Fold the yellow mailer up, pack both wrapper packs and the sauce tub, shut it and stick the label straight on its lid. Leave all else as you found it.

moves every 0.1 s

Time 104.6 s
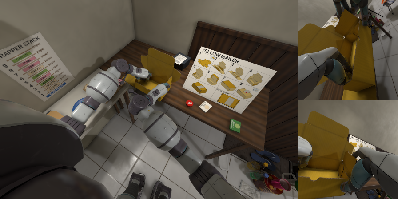C557 R521661366530583547576449540052t522511654i530617655m508550580e561653246 L492677409517590541401516504000t521450651i534436654m506430653e405640295

Rt498497499i500492500
Rt497495499
Rt497496499
R499502502t499499499
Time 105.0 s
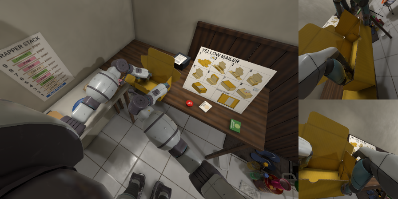C557 R521661366530583547576449540054t519506653i529610655m508550580e561653246 L492677409517590541401516504000t521450651i534436654m506430653e405640295

Rt501501500i501498500
Rt503503500
hold
hold
hold
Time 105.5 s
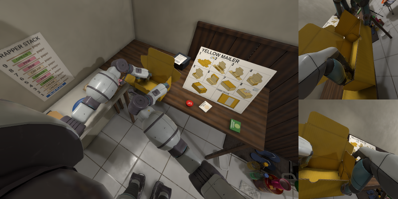C557 R520661366530583547576449540053t520507652i530610655m508550580e560653246 L492677409517590541401516504000t521450651i534436653m506430653e405640295

R496498504499499492500 L499518499
R492495505497496486500 L499519499
R490495507494492485500
R492498509492488488500
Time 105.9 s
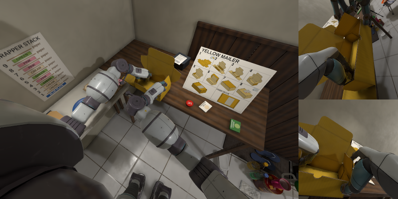C557 R518659367540580545564440548052t521507652i530609655m508550580e561652250 L492677409517590541401516504000t521450651i534436653m506430653e405640295

R493501512490485494500t500503501e518493510
R493501514489484499500t501505502
R494503515488484505500t501506502
R494506515487486508500t503508502
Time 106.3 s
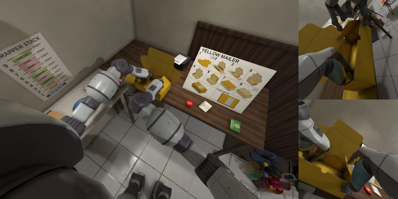C557 R515660371531586540552449569051t520508654i530609655m508550580e567649253 L492677410517590541401516504000t521450651i534436653m506430653e405640295

R496508514486490510500t504509501
R498509513485494511500t505508500e500496510
R499509511483500509500
R500508510482505507500
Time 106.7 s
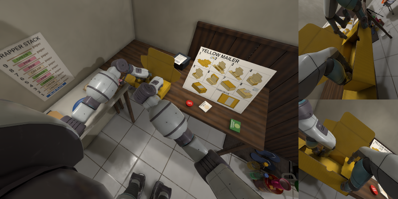C557 R513663374518596523553471580046t523513654i530609655m508550580e567648257 L492677410517590541401516504000t521450651i534436653m506430653e405640295

R501509508481506504500
R504510505480505501500
R507511501480503497500
R510512497481502495500
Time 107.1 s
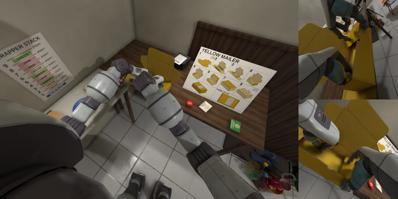C557 R515667374519598497557492582045t525515654i531610655m508550580e559645265 L492677409517590540401516504000t521450651i534436653m506430653e406640295

R512509494484502495500e498492514
R512505493488502496500t497502500
R511503494t495502500
R510502495497501499500
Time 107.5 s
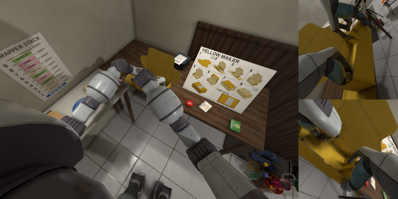C557 R519668370523596484558499582044t522516654i532610655m508550580e559643268 L492677409517590540401517504000t521450651i534436654m506430653e405640295

R510501495
R511502495t501501500
R510502496t503500500
Rt503501500
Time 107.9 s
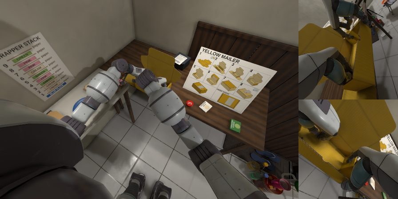C557 R521667369523596485556500583044t523516654i536611655m508550580e561644267 L492677409517590540402517505000t521450651i534436654m506430653e406640295

hold
hold
R500502502500500500500 L500502502500500500500
hold
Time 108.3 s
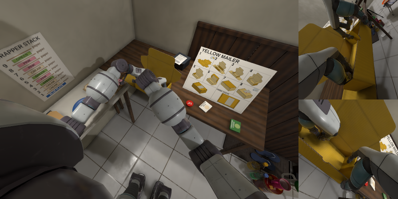C557 R520667368523596486554499584043t524517654i533611655m508550580e561644266 L492676408518590540402517504000t521450651i534436654m506430654e405640294

Rt500501500
Rt500502500
Rt499502500
hold
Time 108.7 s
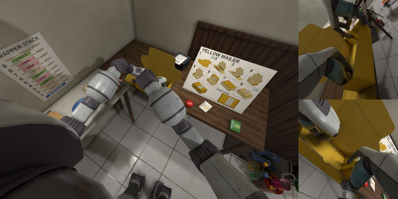C557 R520666369523596486555499584042t523517654i532610655m508550580e561644266 L492676409517590540402517505000t521450651i534436654m506430654e405640294

hold
Li495518491
R501504498499502500500 L499504500
R501505498498504499500t501501500 L499509499499500502500
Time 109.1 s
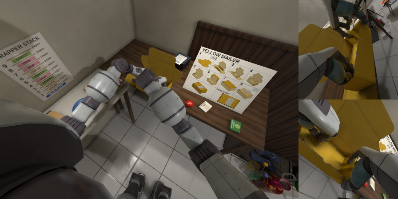C557 R520666369523596485556499583042t523517654i532611655m508550580e561643266 L492676409518590540402517505000t522451651i539438653m506430654e405640294

R500507499497505499500t502501500i499497500 L498515498499500504500
R500507499t503500500i499498500 L496520498
R502508498t501500500 L495523498
R505507496 L496524498499501502500
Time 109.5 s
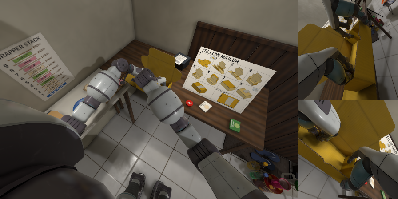C557 R520667370524596484558499581042t525518654i533611655m508550580e559643268 L492677410516590540401516504000t521451651i538438653m506430654e406640296

R500501503500500500500 L500501502500500500500
hold
R500499504499501500500 L501501503501500501500
Rt499501500
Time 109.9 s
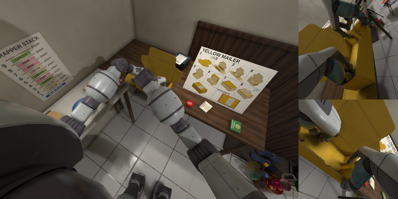C557 R520666369524596484557499582042t524517654i532610655m508550580e560643266 L492676408516590540401516504000t522451651i538438653m506429654e405640294

L500502501
Rt499500500 Lt503476490i491511494m500509496
Lt503479491i491510495m500508496
Lt504476490i493513494m500510496
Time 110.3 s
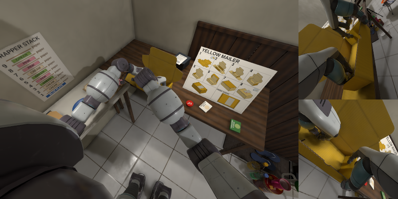C557 R520666369524596484558499582042t524517654i531610655m508550580e559643267 L492676409516590540401515504000t519450651i531436653m506428654e405640295

R500504499499501500500 L499503499t507472487i497519491m501513494
R501504498 L499506499500501501500
R502504498499502500500 L499508498500501502500t507470487i498520491m501514494
R502504497 L499510499
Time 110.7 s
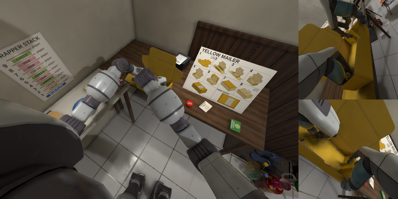C557 R520667369524596483559500581042t523517654i532610655m508550580e559643267 L492677409515590540401514506000t518451651i529437653m506429654e405640296

R502505498 L499513498
R502506499 L498517499i500520489
R502506499 L497519500
R505505497 L497520500
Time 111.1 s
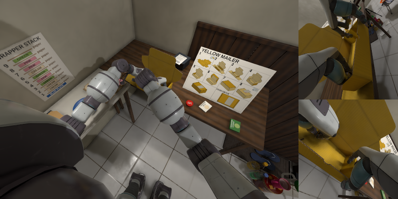C557 R521668369524596484559499581043t523517654i532611655m508550580e559643268 L492678410516590541401515506000t517450651i530437653m506429654e405640296

R506504496
R506504497498501500500
hold
hold
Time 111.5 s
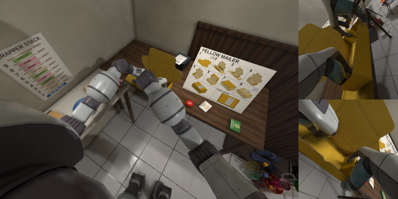C557 R521667368524596485557499582044t523517654i535613654m508550580e561644266 L492677410517589542401516506000t517450651i530437653m506429654e405640296

R503506505498502501500t501500500
R500508509 L498519499
R499510511498502501500
R499510509499502501500
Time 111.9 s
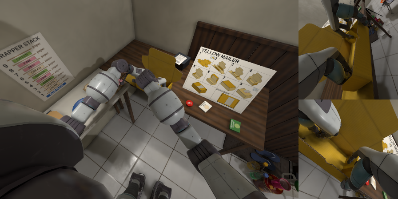C557 R520670370523596484557500582042t524517654i532609655m508550580e559644267 L492677410516589542401516505000t517450651i530437653m506429654e405640295

R501511506500501502500
R503510502501501502500 L498519499
R505503500501501502500t499500500
R507496498501501502500
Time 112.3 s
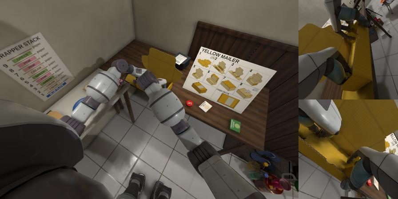C557 R521672370520597485557500582042t524517654i533610655m508550580e560645265 L492677410517589542401516505000t517450651i530437653m506429654e405640295

R509493497500501501500e509499497
R510493496
R511496496498502497500
R511500496496502495500t500501500
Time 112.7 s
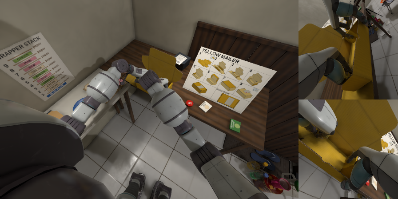C557 R523669369521597485556500583043t524517654i537611655m508550580e563645264 L492678410517589542401516506000t518450651i530436653m506429654e405640296

hold
R508502499
hold
hold
